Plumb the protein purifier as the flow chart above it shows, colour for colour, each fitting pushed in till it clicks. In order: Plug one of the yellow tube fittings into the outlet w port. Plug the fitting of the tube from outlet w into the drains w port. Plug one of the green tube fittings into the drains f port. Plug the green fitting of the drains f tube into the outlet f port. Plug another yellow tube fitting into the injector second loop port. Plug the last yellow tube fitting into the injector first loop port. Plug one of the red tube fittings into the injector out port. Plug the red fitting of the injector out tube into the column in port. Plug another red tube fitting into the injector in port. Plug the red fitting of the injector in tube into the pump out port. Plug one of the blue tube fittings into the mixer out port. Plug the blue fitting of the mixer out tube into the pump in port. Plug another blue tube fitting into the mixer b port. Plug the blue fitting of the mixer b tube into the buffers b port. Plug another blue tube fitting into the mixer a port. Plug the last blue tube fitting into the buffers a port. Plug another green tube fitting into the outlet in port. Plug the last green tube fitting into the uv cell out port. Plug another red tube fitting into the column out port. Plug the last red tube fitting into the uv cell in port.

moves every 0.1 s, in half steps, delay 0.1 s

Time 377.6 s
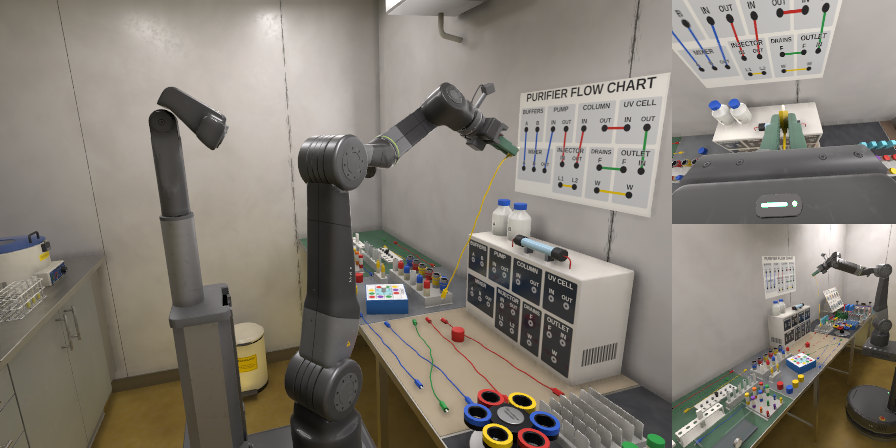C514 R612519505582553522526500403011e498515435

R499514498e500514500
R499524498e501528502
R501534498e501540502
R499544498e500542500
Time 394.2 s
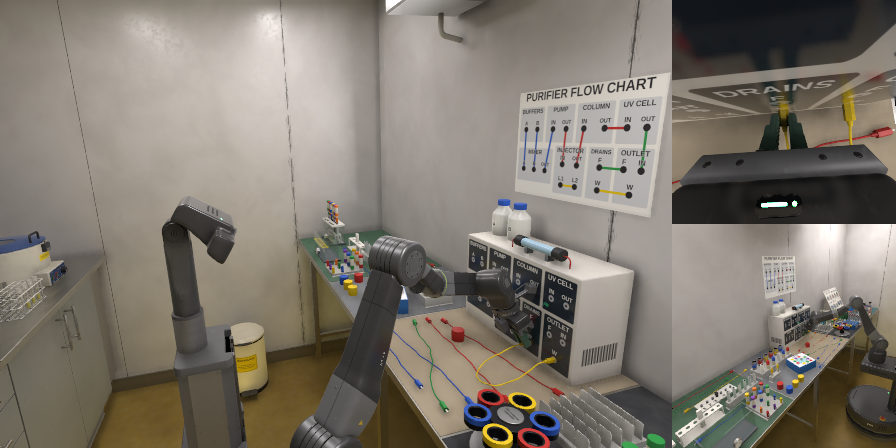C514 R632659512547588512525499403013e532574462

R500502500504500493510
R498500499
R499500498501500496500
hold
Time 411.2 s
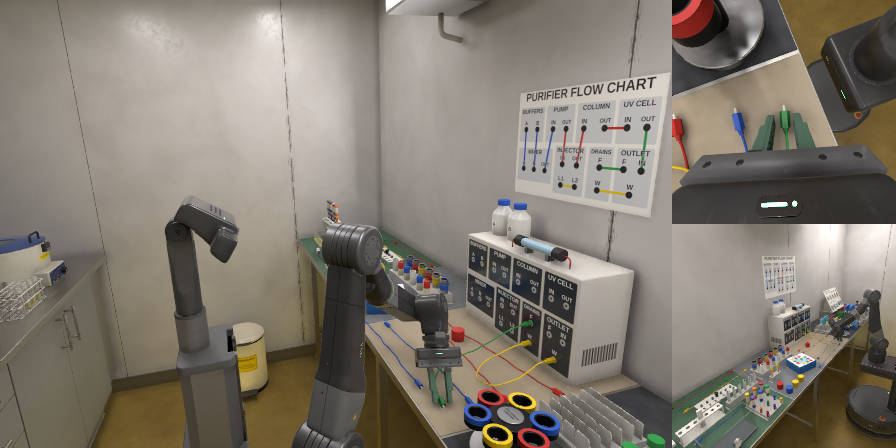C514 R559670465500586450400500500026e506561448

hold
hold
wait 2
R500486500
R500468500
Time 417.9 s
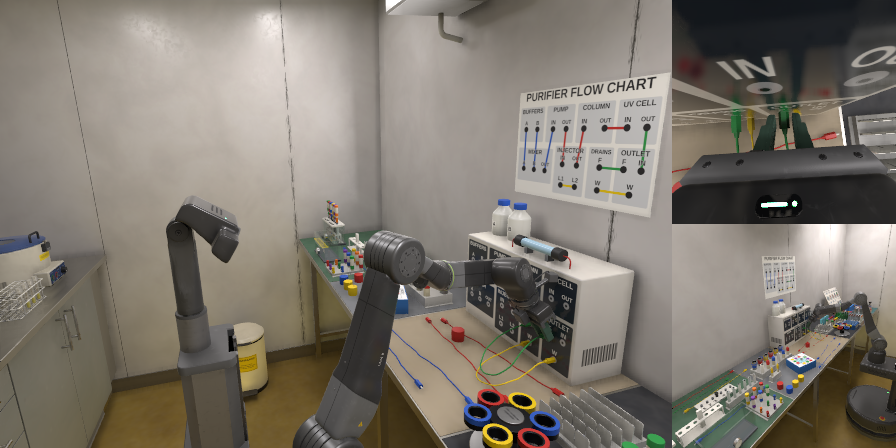C514 R637644496549586514526500404023e527568451

hold
hold
R490488497
R481476495
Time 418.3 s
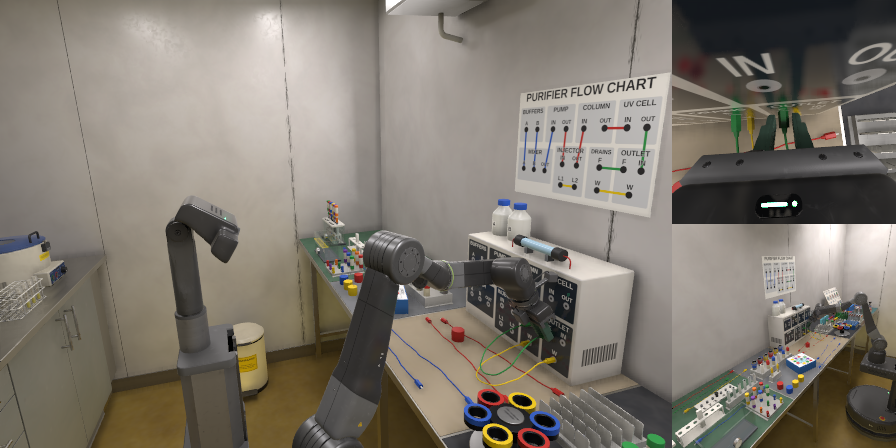C514 R637644495550586514526500403023e527567451

R466462488500506500500
R455456481500512500503
R449456475500526500500
R446464470500538500500
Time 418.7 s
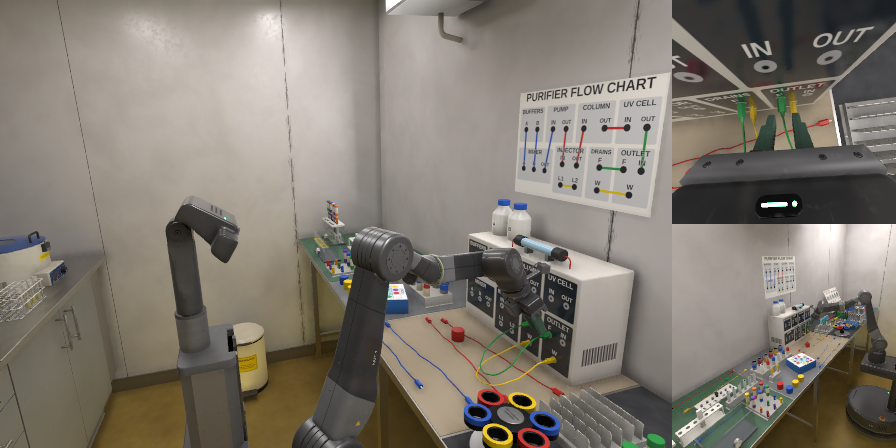C514 R629636492551586511520500402023e521564448

R447474467499550502500
R449484465499558502500
R452488464499562502500
R452488464500562500500
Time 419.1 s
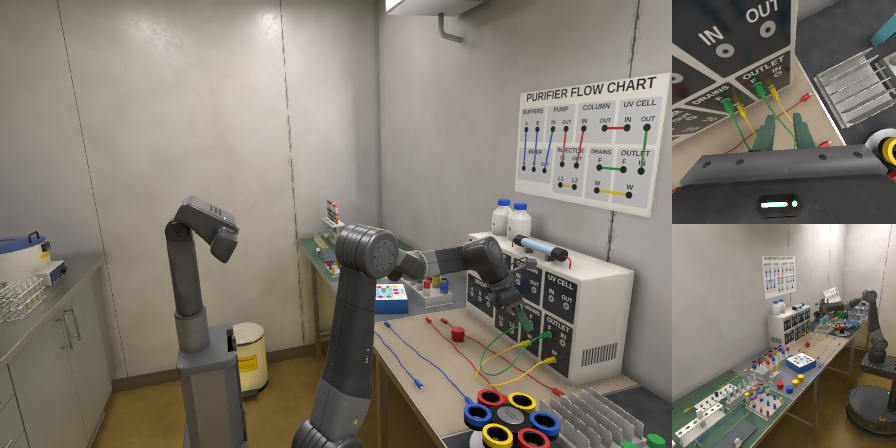C514 R618631485550586491482500402026e513561445

R452488464500562500500
R452490464499562502500
R454490464499562502500
R454490464502562501500
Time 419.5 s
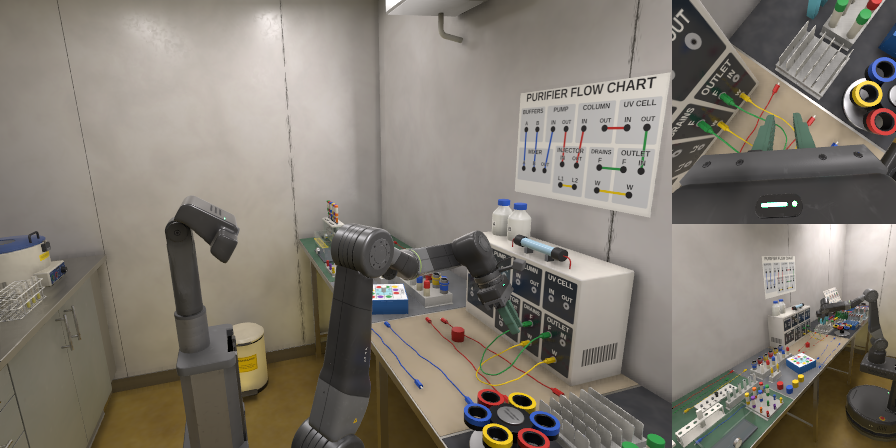C514 R607629477538586467435500424026e510561445

R454488464502560501500
R456488465499558502500
R462492471499548502500
R471494477500538500500
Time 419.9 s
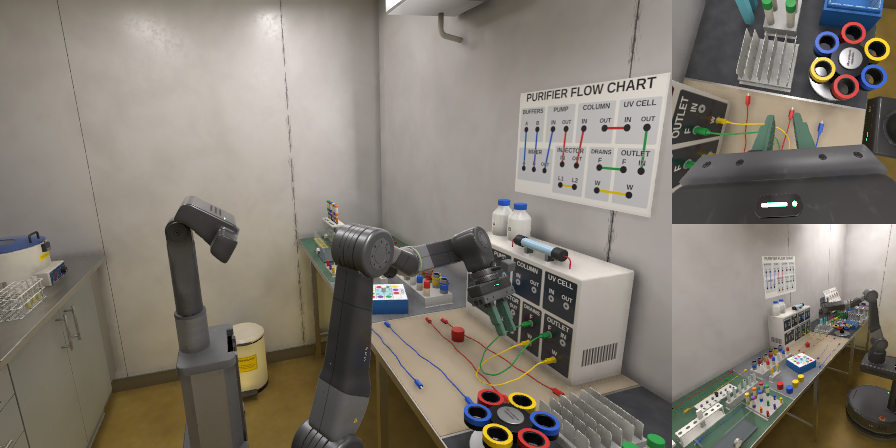C514 R598627470522587455410500456026e511561446

R481494484500524500500
R490496491500512500500
hold
hold
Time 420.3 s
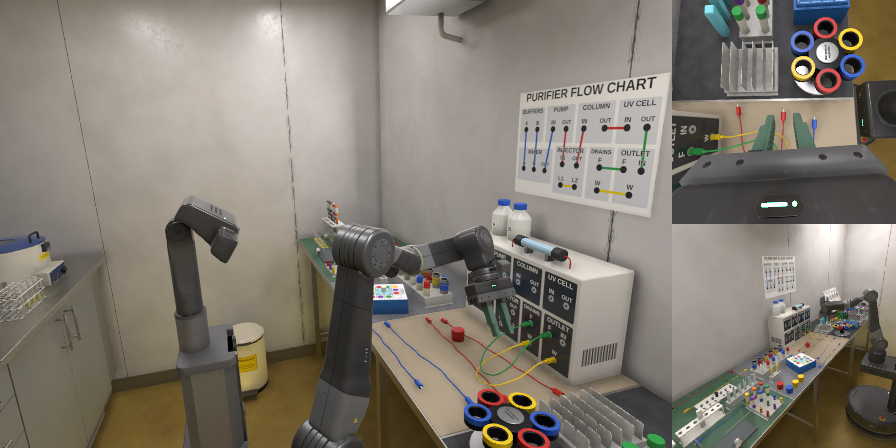C514 R596626468516587453405500468026e511561445

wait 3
B500503500
B500508500
B500513500
B501519500
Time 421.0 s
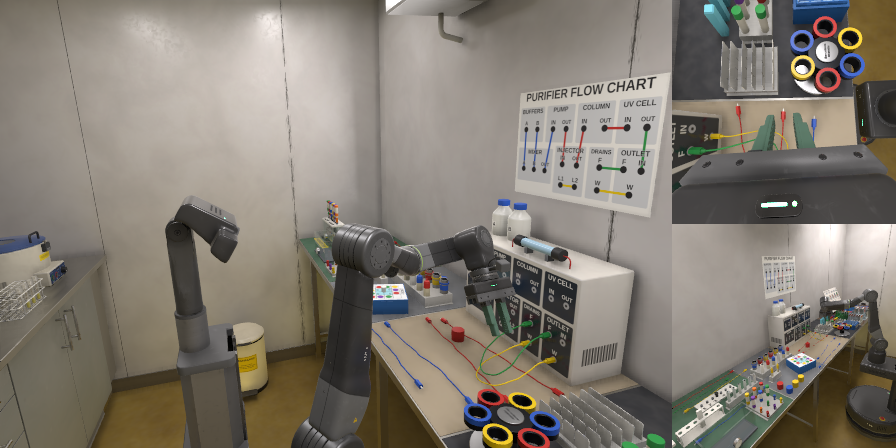C514 R596626469516587453405500467026e511561447

B501524500
B501529500
B501534500
B502539500
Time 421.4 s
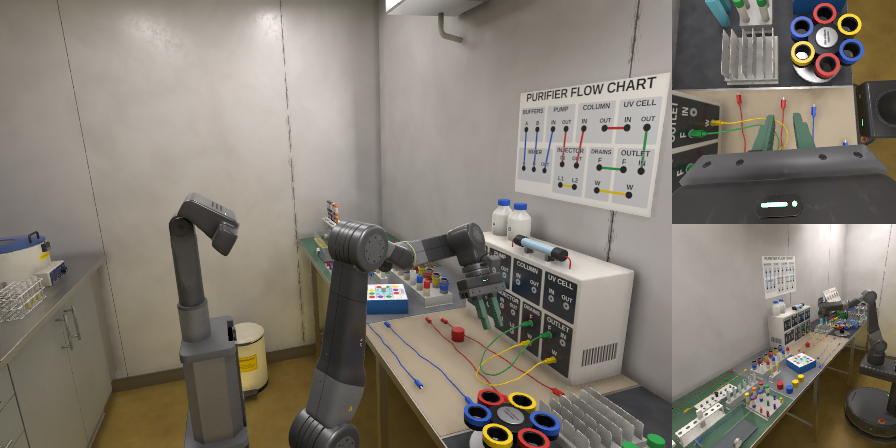C514 R593626479516587453406500467026e508561456

B502544500
B502548500
B501552500
B502556500
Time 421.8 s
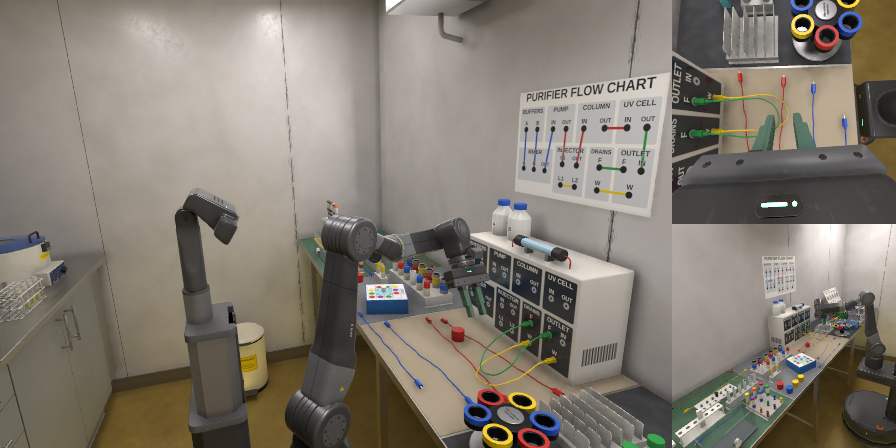C514 R589626496516587453406500467026e504561474

B502560500
B502563500
B502565500
B502568500
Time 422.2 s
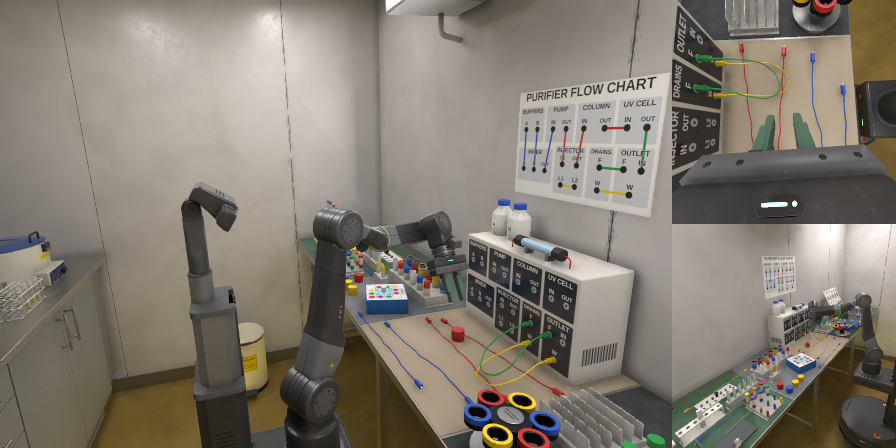C514 R582626521516587453406500467026e497561499

B503570500
B503572500
B503573500
B502574500
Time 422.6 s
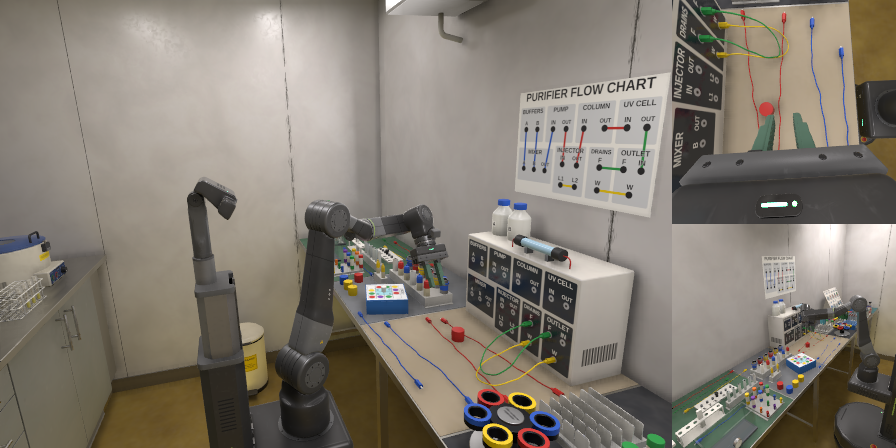C514 R575626550516587453406500467026e490561528

B502575500
B502576500
B503575500
B503574500
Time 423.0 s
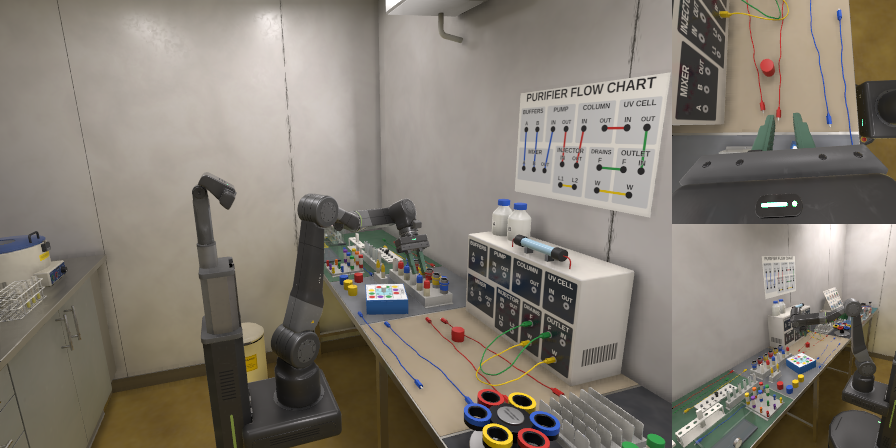C514 R567626582516587453406500467026e482561559

B503573500
B502572500
B502570500
B502568500
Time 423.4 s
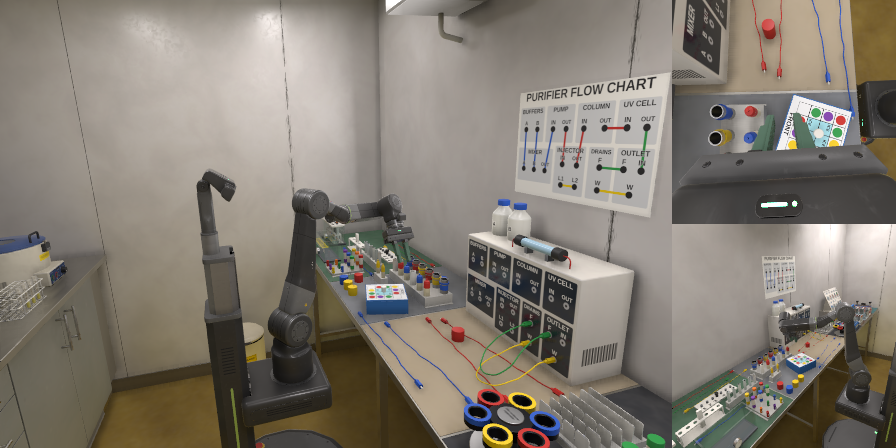C514 R559626613516587453406500467026e474561590

B502566500
B502563500
B502559500
B502555500
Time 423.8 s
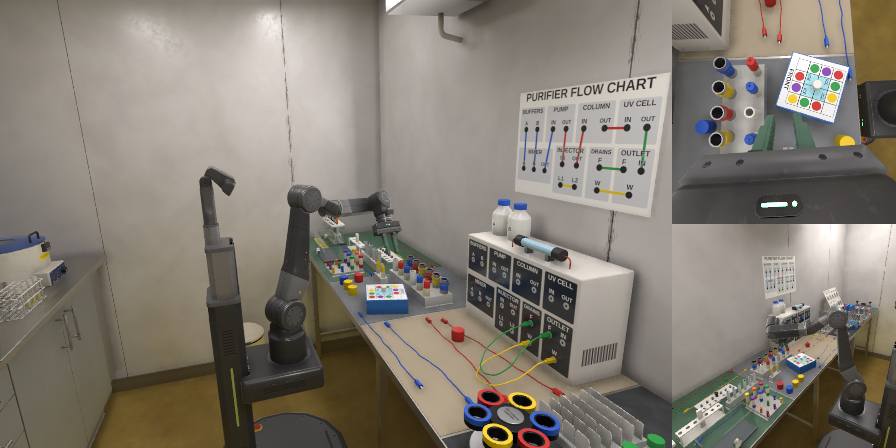C514 R552626640516587453406500467026e467561618

B502551500
B502548500
B502543501
B501539500
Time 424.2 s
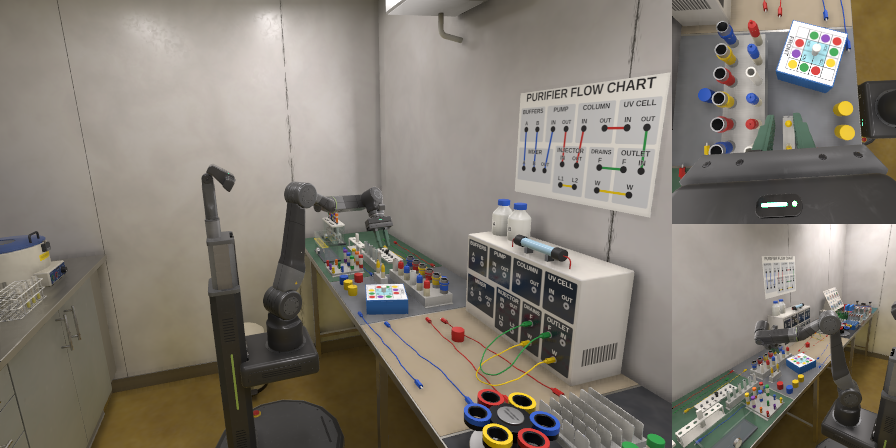C514 R546626665516587453406500467026e460561644

B501534500
B501529500
B501523500
B501518500
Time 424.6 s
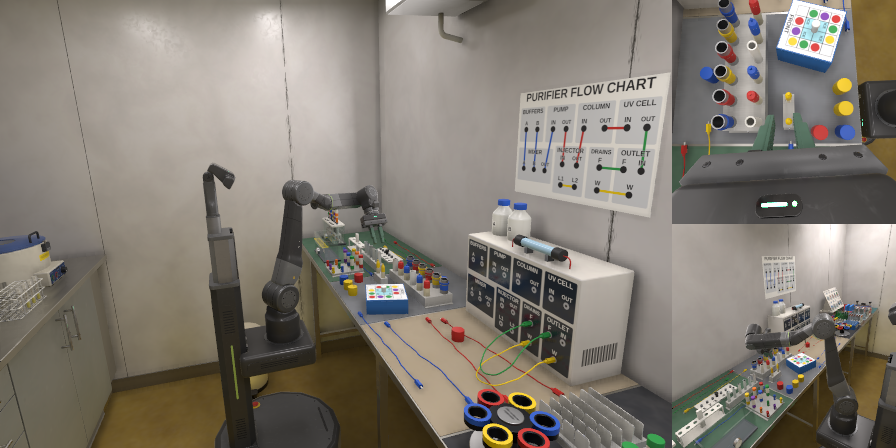C514 R542626677517587453406500467026e457561654

B501512500
B500507500
hold
hold
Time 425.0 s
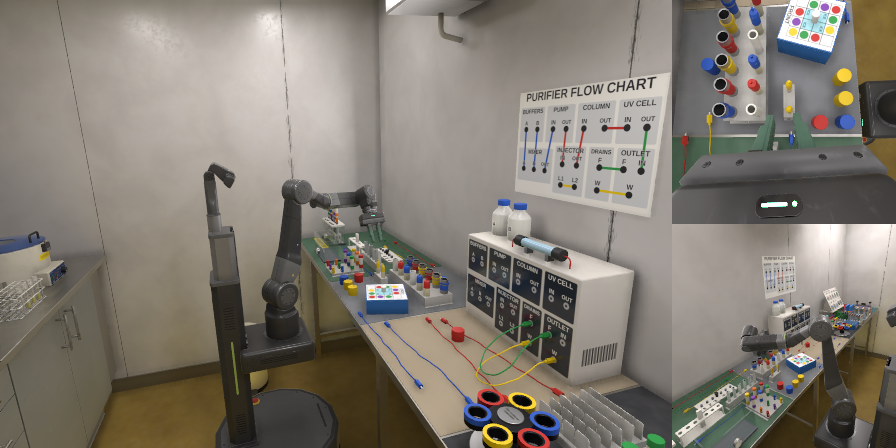C514 R541626683516587453406500467026e456561660

hold
hold
hold
R514502502498494499500
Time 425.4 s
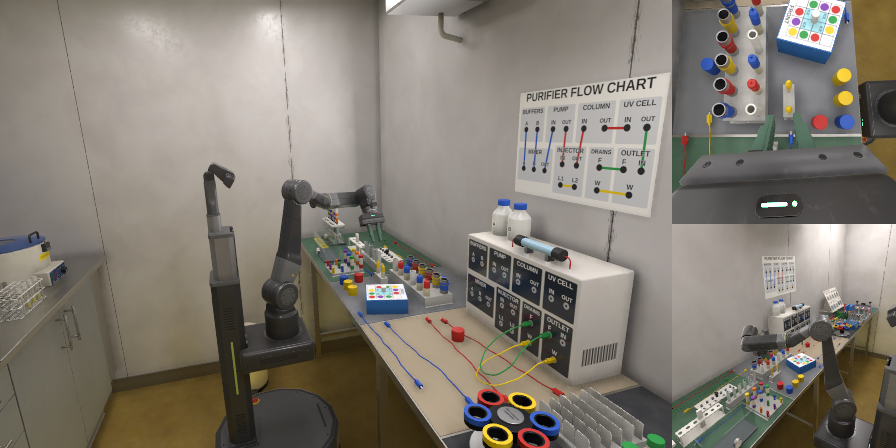C514 R541626682516587453406500467026e456561660

R536506504498488499500
R564510509496482499500
R586512513495478496500
R605514519495476496500
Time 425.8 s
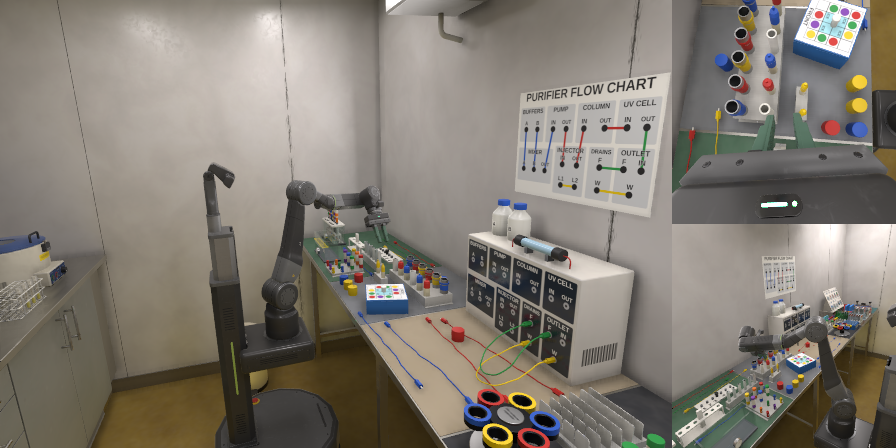C514 R551628684522585453409500458026e460563663

R616512522497476497500
R620512523497480497500
R620510523497484497500
R616510524497486497500
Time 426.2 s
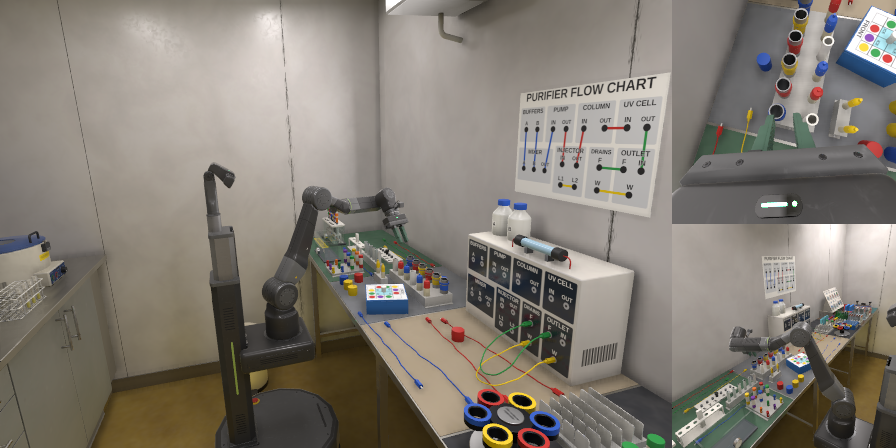C514 R576630690530584454417499444026e476571671

R608516522
R586532518501504498500
R565550514504516501500
R538568506506528502500
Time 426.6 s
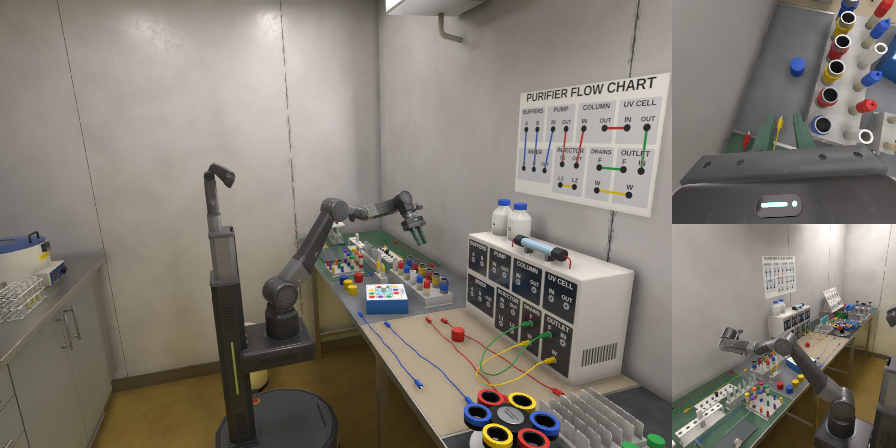C514 R597636694531583454418499443026e494586681

R518578503508536502500
R504572501508534502500
R499558498506524502500
R497536497504512501500
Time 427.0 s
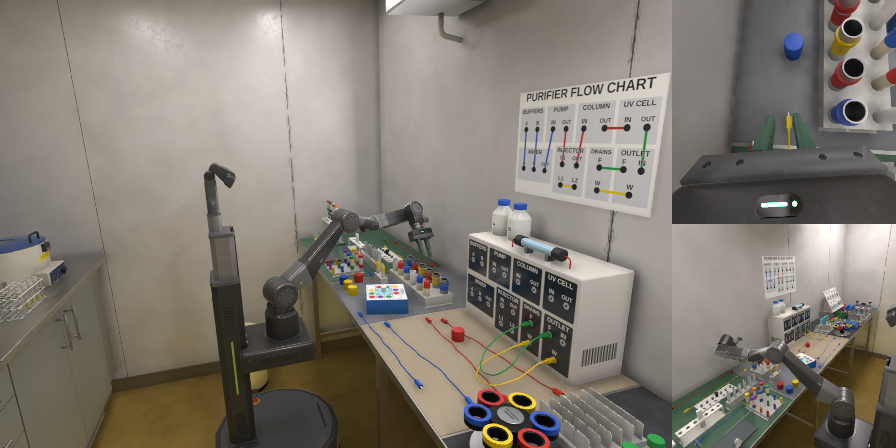C514 R601653695517586453406500466026e507601686

R499518498502506501500
R498506499
hold
hold
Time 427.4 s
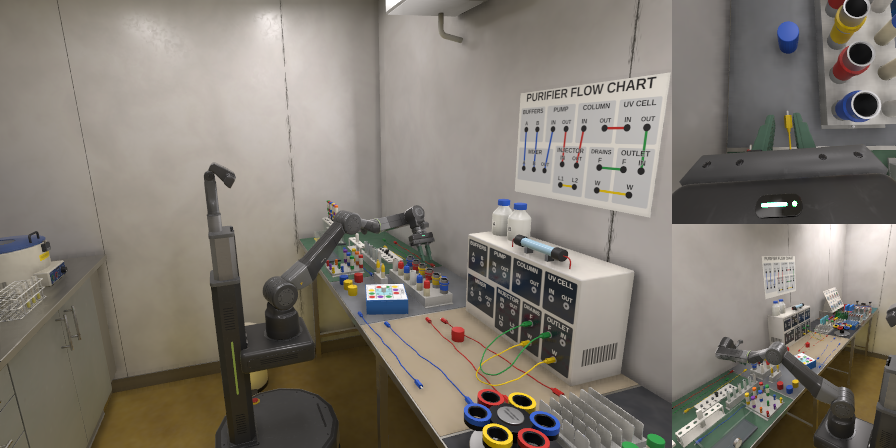C514 R601656695516587453405500468026e508602686

hold
hold
R496512499
R494526498
R494540498
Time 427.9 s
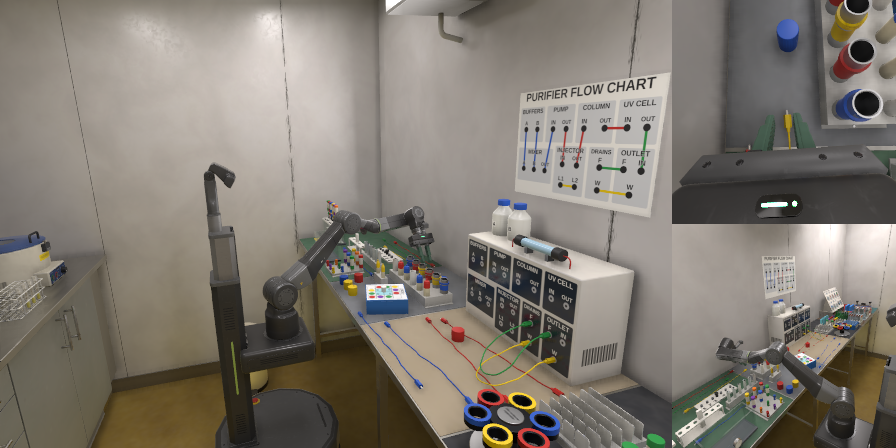C514 R600659695516587453405500468026e507602686

R492546498
R494542498
R496532499
R498520499
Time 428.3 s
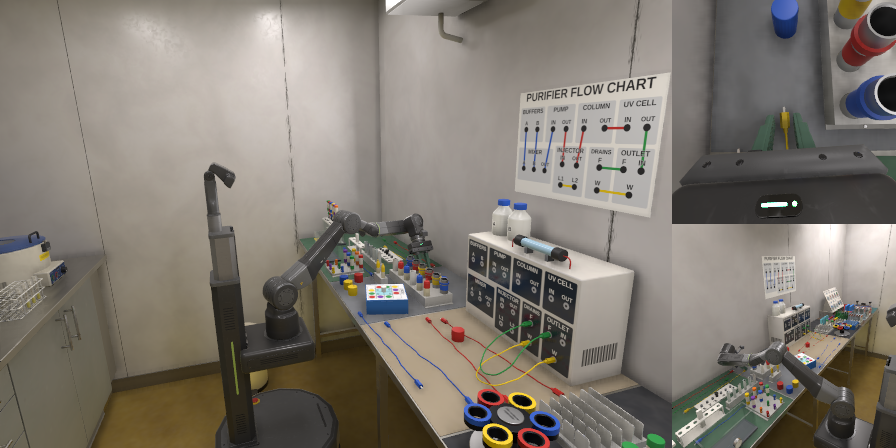C514 R600668695516587453405500468026e507602687

R498510499
R499502498499502498500
R499500498
R499500498500500500500
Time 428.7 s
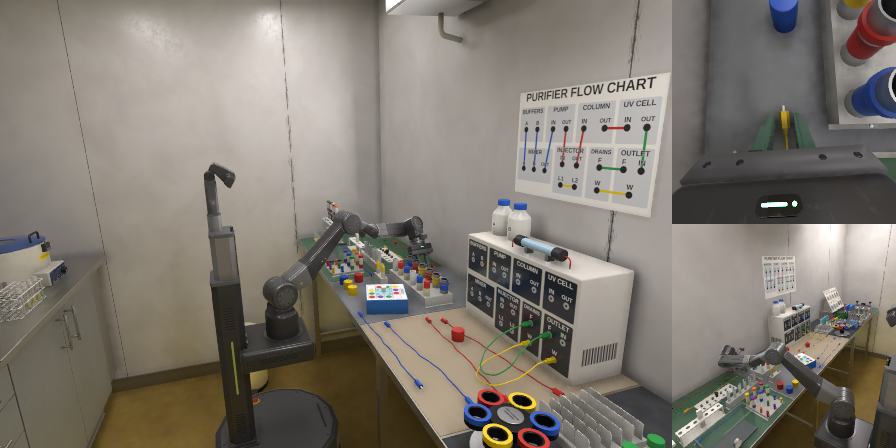C514 R599669695516586452405501469026e507603687

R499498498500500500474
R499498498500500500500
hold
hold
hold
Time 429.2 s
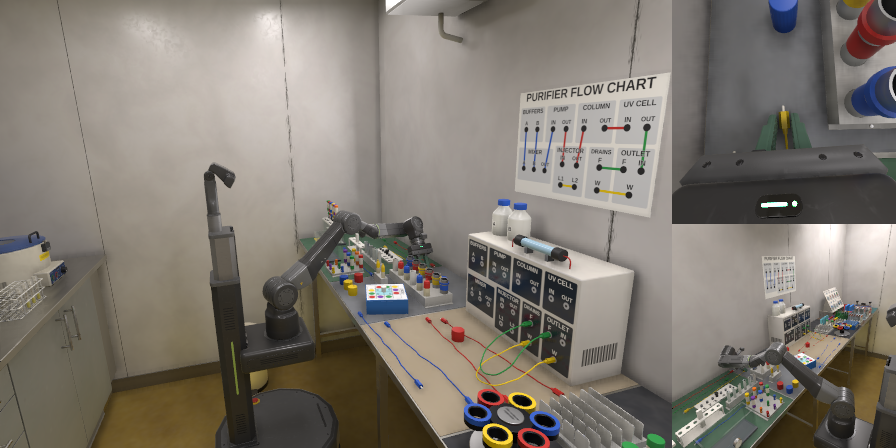C514 R599669695516586452405500469013e507603687

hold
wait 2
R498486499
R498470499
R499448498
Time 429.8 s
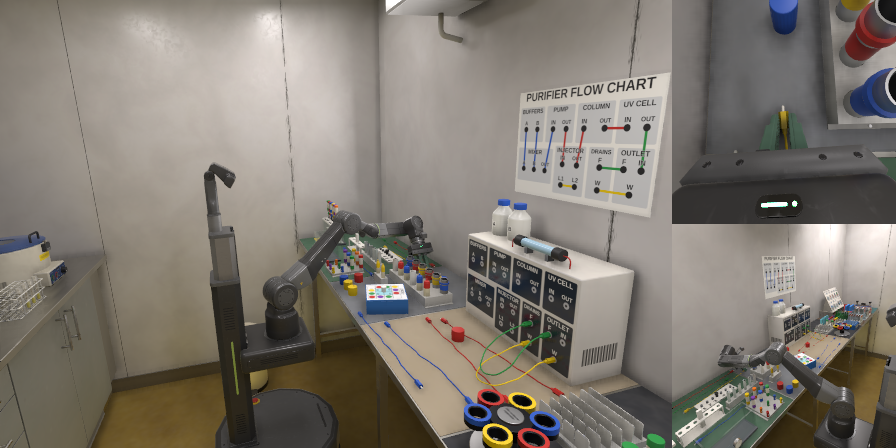C514 R600668696516586452405500469013e507603687

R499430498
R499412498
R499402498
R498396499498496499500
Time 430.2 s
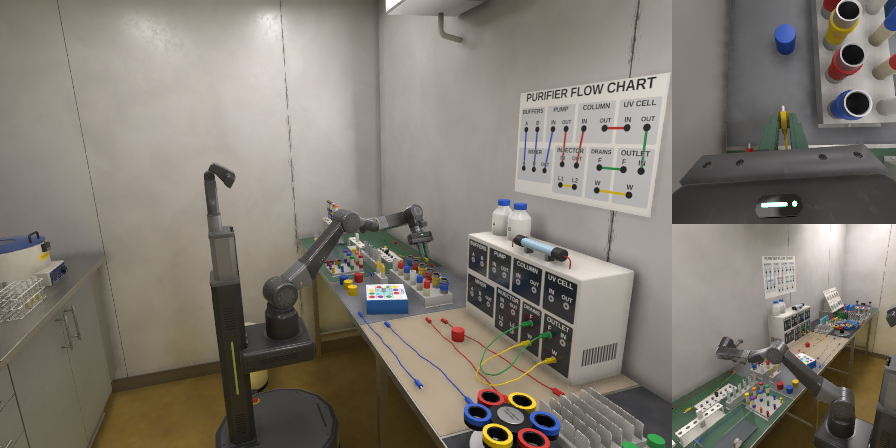C514 R600652695516586452405500469013e506601686

R497396503496490499500
R492398512492480498500
R490404520487470494500
R488408530484458491500
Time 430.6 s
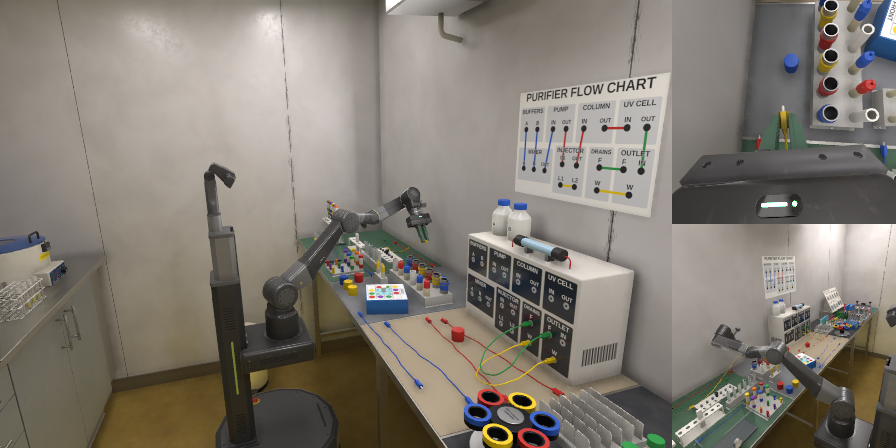C514 R599630697522584451409500459013e506601687

R486412536480450488500
R483414537481446484500
R485416537482446483500
R485414537484444481500
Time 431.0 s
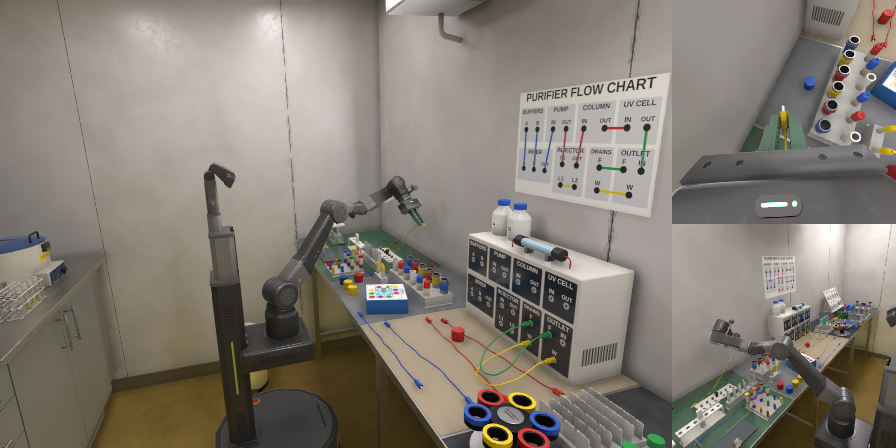C514 R596609706552572454434500425013e490585686

R487416540487444480500
R485414537489444478500
R485414537492444477500
R485414537494444476500
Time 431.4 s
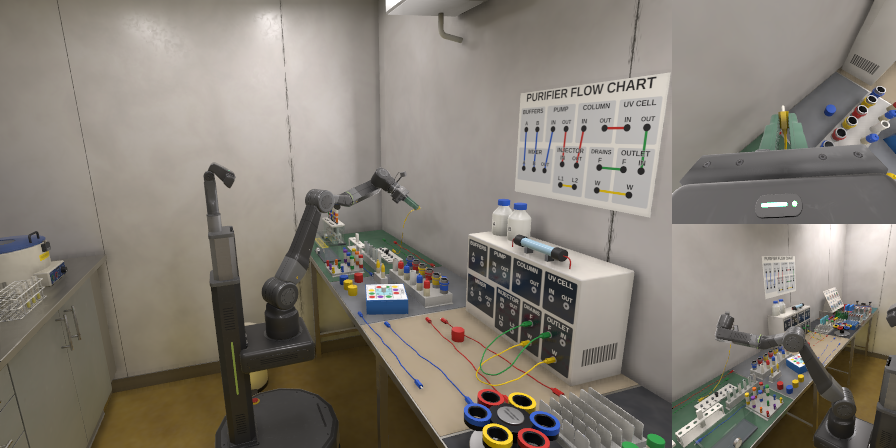C514 R593593714574561472465500406013e478575680

R485414537496444476500
R485414537498446477500
R486410534502450478500
R490404528504458478500
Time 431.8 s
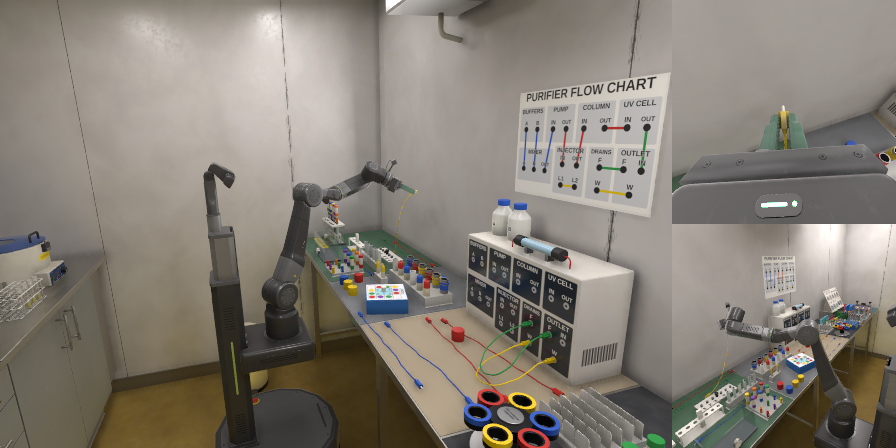C514 R590575723589546504505500400013e466566669

R492394521503468480500
R494384513503480482500
R493378504504490487500
R485384496503496490500
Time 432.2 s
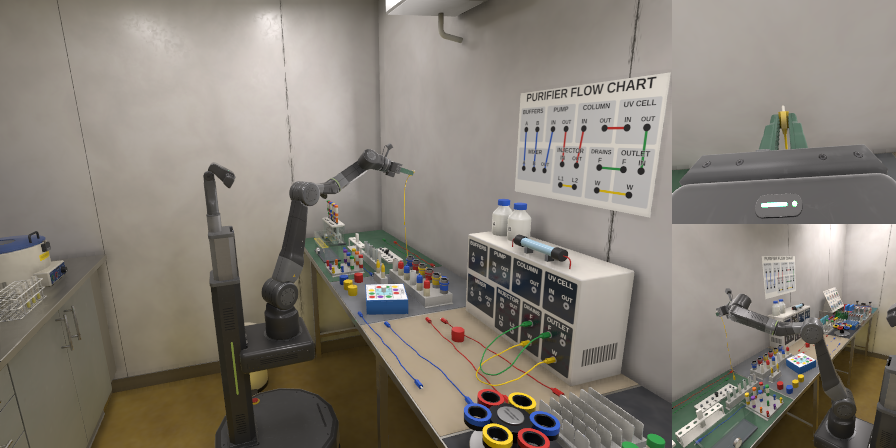C514 R589552727591533524526500403013e463564666

R472394490502500494500
R445416483500500500500
R417438477498500506500
R392456470499500512500
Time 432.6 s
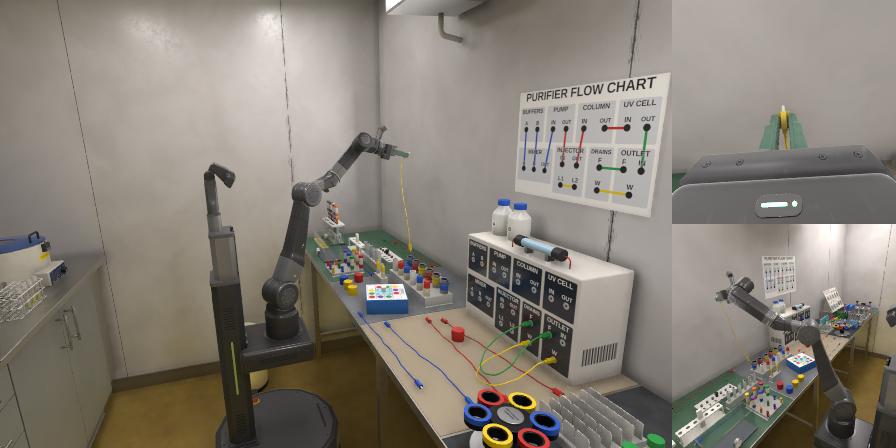C514 R581532725592531525527500404013e465566669

R381472467497500518500
R380480462495500519500
R388482456495500519500
R408484441496500515500
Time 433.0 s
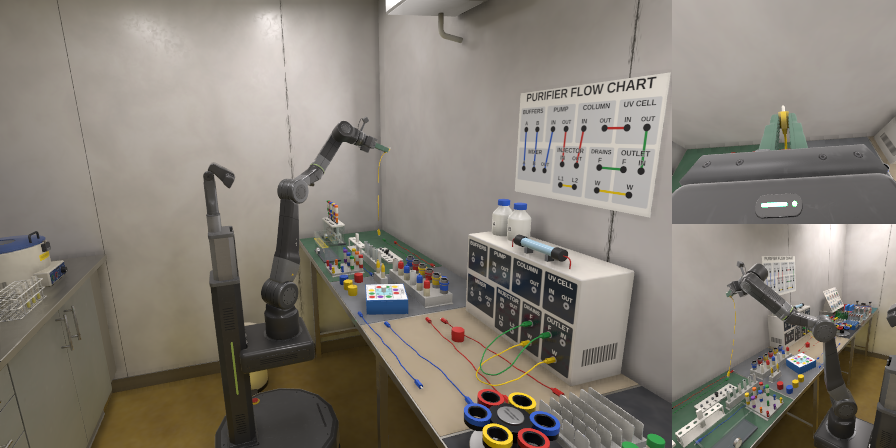C514 R553525716587544524526500404013e449559658

R436490426497500512500
R469494404
R494496386
R510498374
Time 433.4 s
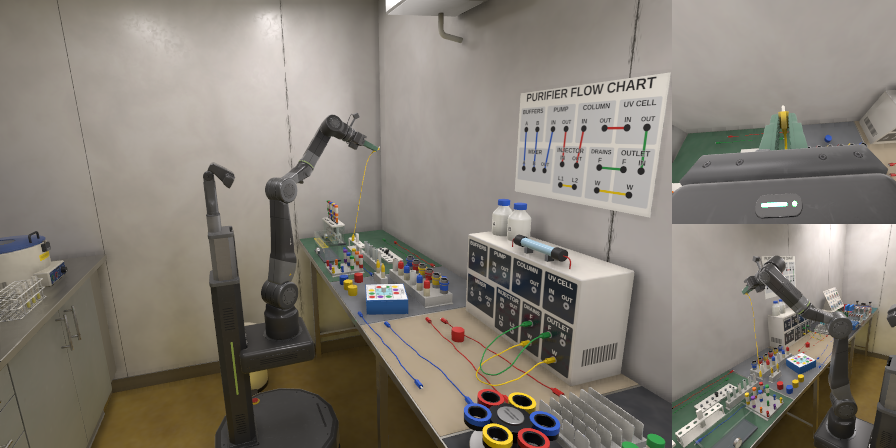C514 R545524700584548524527500404013e442557648

R516500369
R518500370501502498500
R517500372501502496500
R517500372
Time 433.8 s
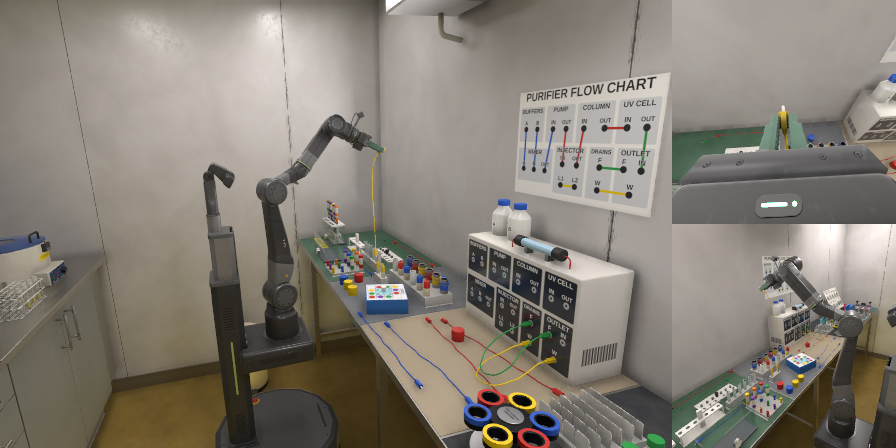C514 R548524672585547524527501404013e433556639

R518500370501500498500
R519498370
R519500370499502496500
R519500372
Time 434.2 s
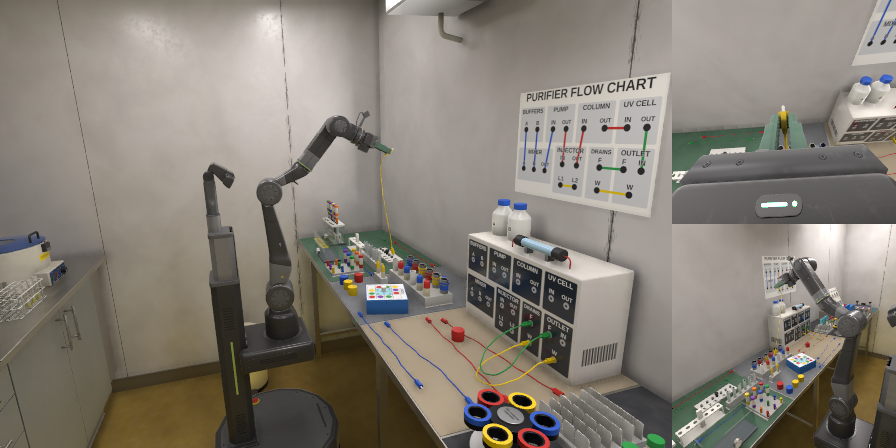C514 R553524645585546525527501404013e431557638

R517500372501502498500
R520500370501502498500
R519500370
R518500374501500496500
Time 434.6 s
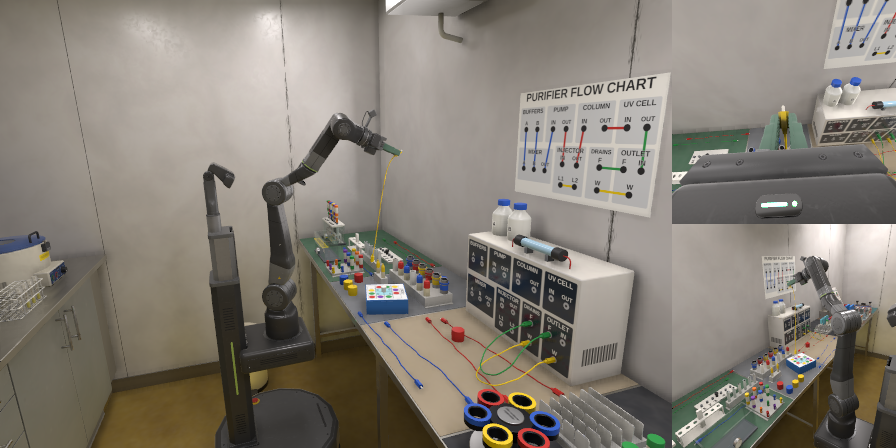C514 R557524617587544524526500404013e440557637

R517500380
R513500400
R511500424501502498500
R507498454
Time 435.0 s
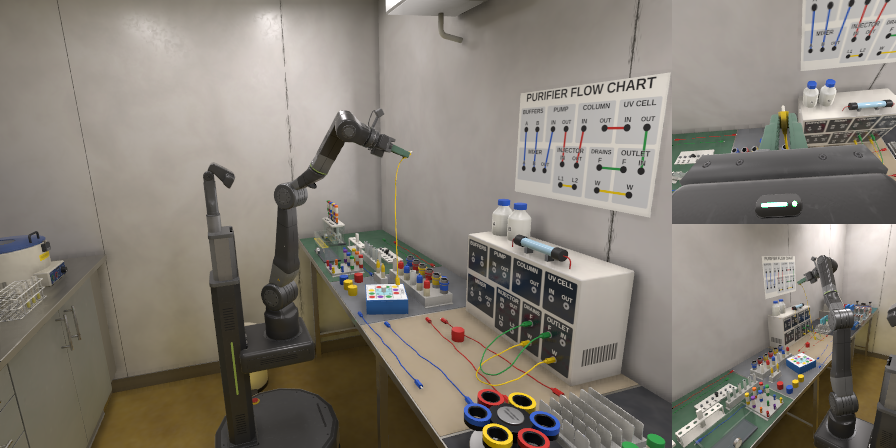C514 R561524593587542525527501404013e454559627

R502498478
hold
hold
hold
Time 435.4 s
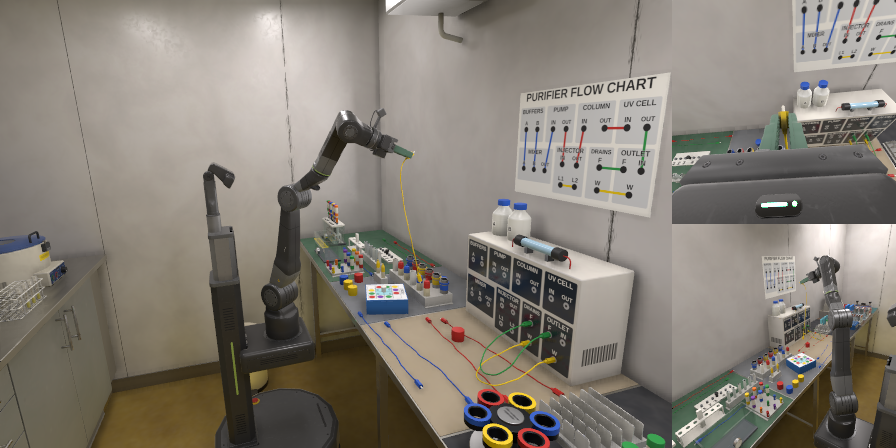C514 R562524588588542524526501403013e458560623

hold
hold
hold
R498500506
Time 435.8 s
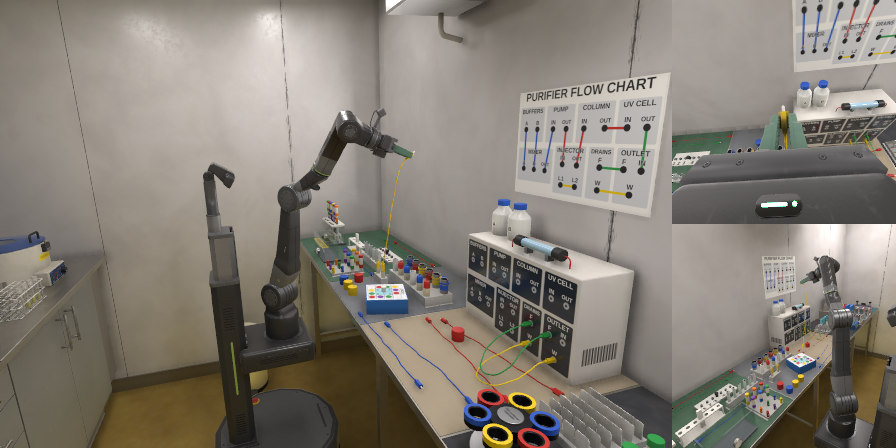C514 R562524588588542524526501403013e457560623

hold
hold
hold
hold
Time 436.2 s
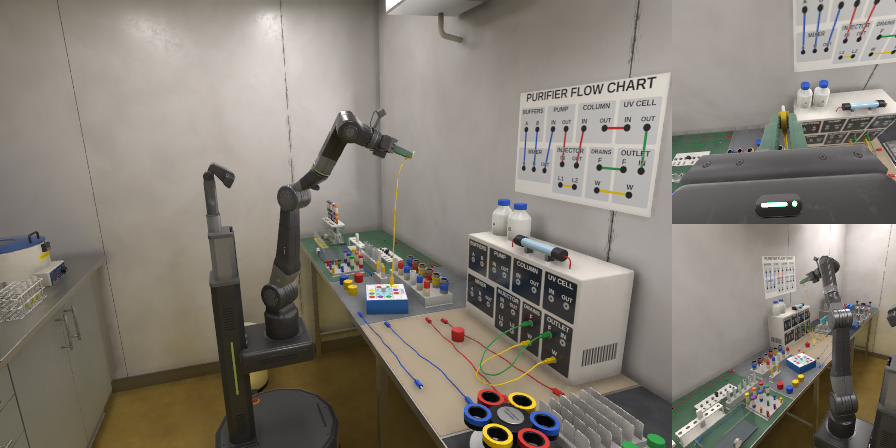C514 R562524588588542524526501403013e457560623

hold
hold
hold
hold
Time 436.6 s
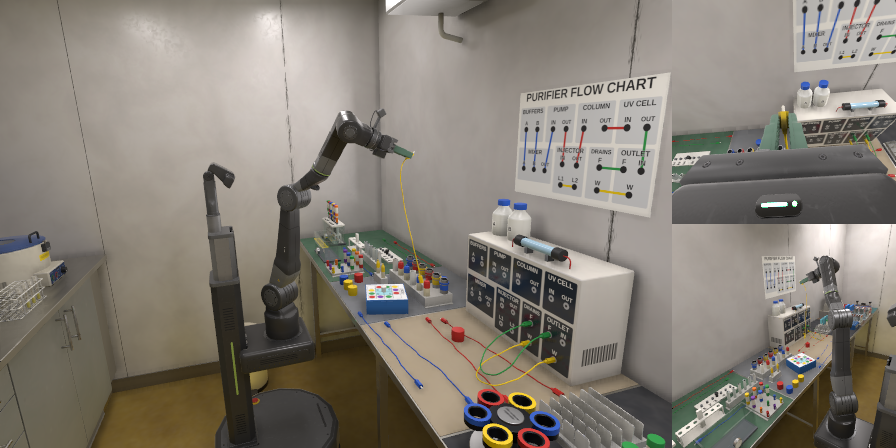C514 R562524588588542524526501403013e457560623

hold
hold
B500497500
B499486500
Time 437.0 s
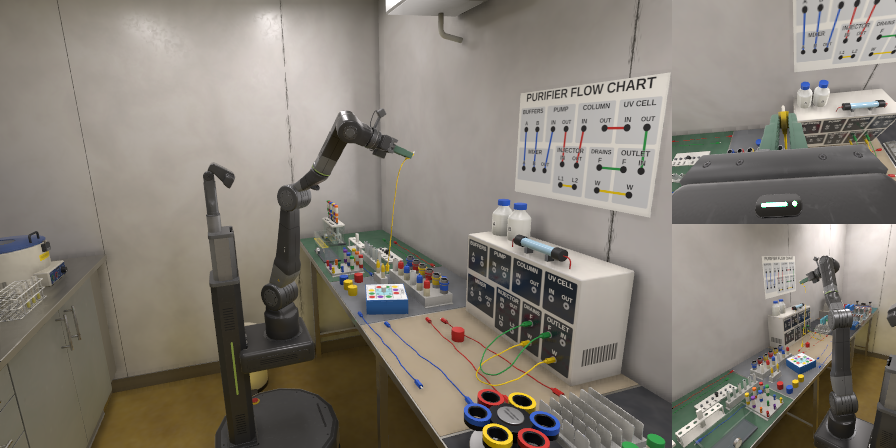C514 R562524588588542524526501403013e457560623

B498470500
B497456500
R500502492500498500500 B496448500
B496446500
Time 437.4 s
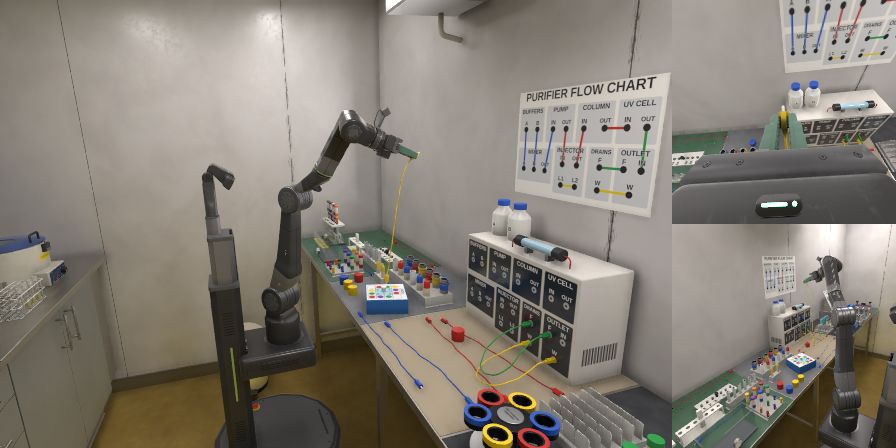C514 R565524575588542524526501403013e459560612

B497451500
B498462500
B498478500
hold
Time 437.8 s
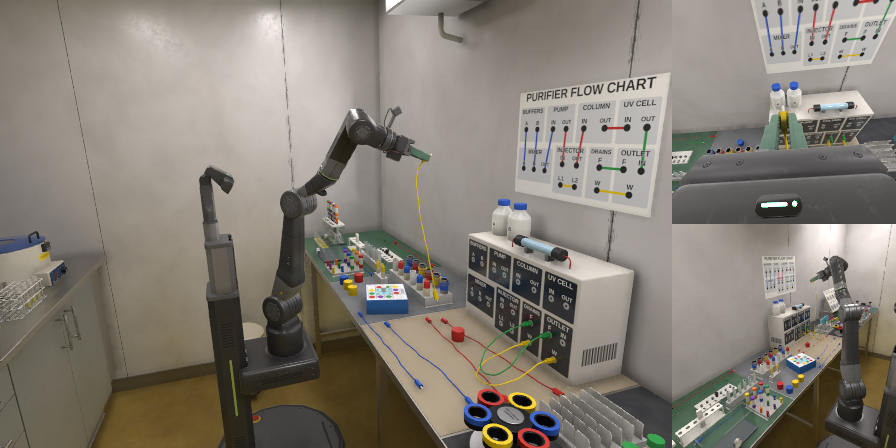C514 R569525555587542525527501404013e464560592

hold
hold
hold
hold
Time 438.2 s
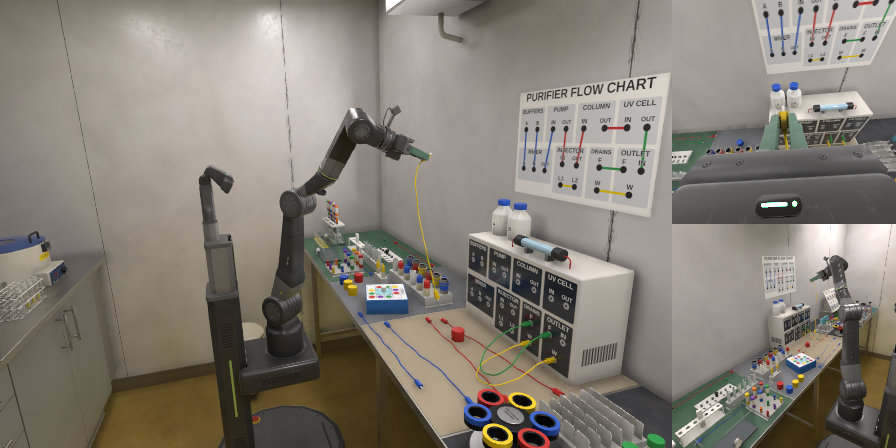C514 R568524556588542524527500404013e464560590

hold
hold
hold
hold
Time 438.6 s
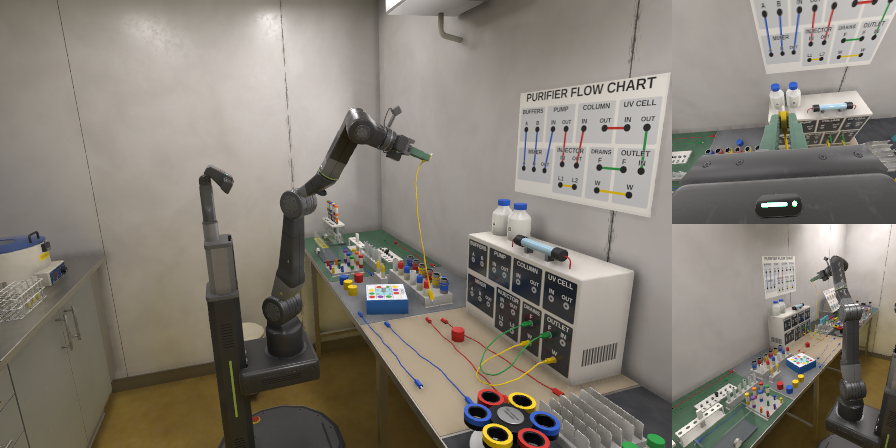C514 R569524556588542524527500404013e464560590

R499514504499500502500
R499534504
R499560504499500504500
R499582504498500508500
